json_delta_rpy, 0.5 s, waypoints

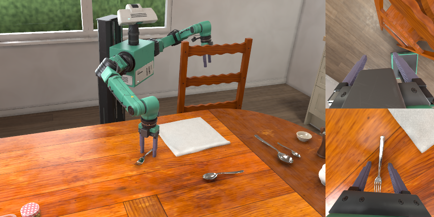R 421 -526 757, 0 0 -100, 100 -5 0, 50. L 404 329 917, 17 5 -99, 0 -100 -5, 80. Camera 937 -1568 1552, -36 82 -45, 91 42 4

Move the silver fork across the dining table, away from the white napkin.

{"right": {"position": {"x": -0.2, "y": -0.3, "z": 0.0}, "rotation": {"roll": -0.3, "pitch": -0.3, "yaw": 0.0}, "grip": 0.00}, "left": {"position": {"x": 0.3, "y": 0.1, "z": -0.3}}}
